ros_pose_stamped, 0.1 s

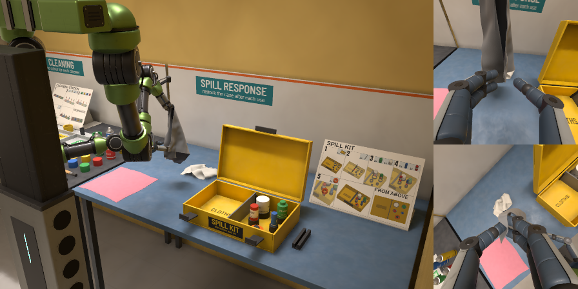R 599 36 1243, 49 -21 -85, -60 -78 -16, 0, tips 0 -7 146, 12 3 147, -12 1 147. L 501 -3 1086, 94 -1 -34, 0 -100 0, 26, tips 0 22 145, 12 -21 147, -12 -21 147. Base. Camera -700 -1067 1736, 78 50 -38, 54 -84 -1
right_pose: {position: {x: 0.5987, y: 0.0363, z: 1.2431}, orientation: {x: 0.902, y: -0.330, z: 0.278, w: 0.012}}
right_gripper: {position: 0.0000}
right_thumb: {thumb_x: 0.0000, thumb_y: -0.0070, thumb_z: 0.1456}
right_index: {index_x: 0.0115, index_y: 0.0026, index_z: 0.1474}
right_middle: {middle_x: -0.0115, middle_y: 0.0011, middle_z: 0.1466}
left_pose: {position: {x: 0.5012, y: -0.0032, z: 1.0861}, orientation: {x: 0.820, y: -0.001, z: 0.573, w: 0.002}}
left_gripper: {position: 0.0256}
left_thumb: {thumb_x: 0.0000, thumb_y: 0.0216, thumb_z: 0.1451}
left_index: {index_x: 0.0115, index_y: -0.0211, index_z: 0.1465}
left_middle: {middle_x: -0.0115, middle_y: -0.0210, middle_z: 0.1466}
base: {forward: 0.0000, left: 0.0000, turn_left: 0.000}

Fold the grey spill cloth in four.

right_pose: {position: {x: 0.5987, y: 0.0365, z: 1.2427}, orientation: {x: 0.902, y: -0.330, z: 0.278, w: 0.012}}
right_thumb: {thumb_x: 0.0000, thumb_y: 0.0153, thumb_z: 0.1329}
right_index: {index_x: 0.0115, index_y: -0.0162, index_z: 0.1373}
right_middle: {middle_x: -0.0115, middle_y: -0.0167, middle_z: 0.1369}
left_pose: {position: {x: 0.5014, y: -0.0032, z: 1.0860}, orientation: {x: 0.820, y: -0.002, z: 0.572, w: 0.002}}
left_gripper: {position: 0.0258}
left_thumb: {thumb_x: 0.0000, thumb_y: 0.0219, thumb_z: 0.1452}
left_index: {index_x: 0.0115, index_y: -0.0209, index_z: 0.1460}
left_middle: {middle_x: -0.0115, middle_y: -0.0213, middle_z: 0.1464}
base: {forward: 0.0001, left: 0.0002, turn_left: 0.000}
